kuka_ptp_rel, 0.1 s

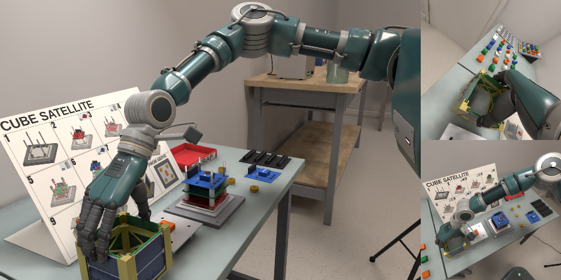R joints 103 4 -121 79 124 -28 -21, 543 190 90, 1 1 -100, 22 97 1, 96, tips 15 -10 123, 21 101 125, 4 101 126, -13 101 122, -28 95 107. Torso joints 629. Base. Camera 269 620 420, 26 -91 -31, -96 -27 -1

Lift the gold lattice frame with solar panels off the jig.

GRIP(80.8)
